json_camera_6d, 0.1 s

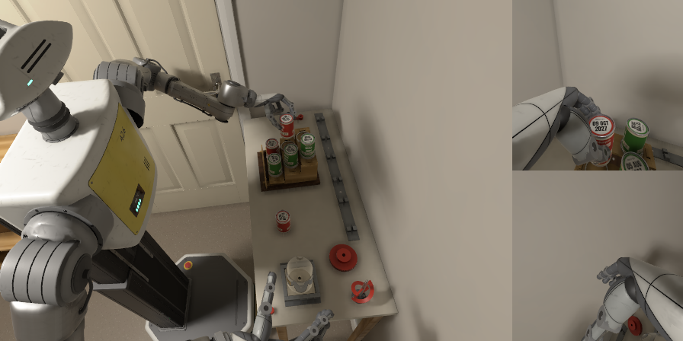R 80 239 599, 53 -72 45, 82 57 -5, 104, tips 9 -10 133, 25 112 135, 7 113 135, -11 113 131. L 114 -186 1185, 57 75 34, -73 65 -21, 47, tips 13 -15 134, 26 -78 136, 7 -77 135, -12 -47 60. Base. Camera 1894, -11 -59 -80
{"right": {"position": [0.080, 0.239, 0.599], "rotation": [0.220, -0.399, -0.890, 0.818, 0.573, -0.055], "gripper": 0.104, "thumb": [0.009, -0.010, 0.133], "index": [0.025, 0.112, 0.135], "middle": [0.007, 0.113, 0.135], "ring": [-0.011, 0.113, 0.131]}, "left": {"position": [0.114, -0.186, 1.185], "rotation": [0.380, 0.125, -0.917, -0.727, 0.653, -0.212], "gripper": 0.047, "thumb": [0.013, -0.015, 0.134], "index": [0.026, -0.078, 0.136], "middle": [0.007, -0.077, 0.135], "ring": [-0.012, -0.047, 0.060]}, "base": [0.000, 0.000, 0.000]}

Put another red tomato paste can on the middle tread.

{"right": {"position": [0.080, 0.239, 0.598], "rotation": [0.220, -0.397, -0.891, 0.818, 0.573, -0.054], "gripper": 0.104, "thumb": [0.009, -0.010, 0.133], "index": [0.025, 0.112, 0.135], "middle": [0.007, 0.113, 0.135], "ring": [-0.011, 0.113, 0.131]}, "left": {"position": [0.118, -0.172, 1.212], "rotation": [0.384, 0.131, -0.914, -0.720, 0.662, -0.208], "gripper": 0.032, "thumb": [0.014, -0.039, 0.130], "index": [0.025, -0.067, 0.133], "middle": [0.006, -0.067, 0.132], "ring": [-0.012, -0.047, 0.060]}, "base": [0.000, 0.000, 0.000]}
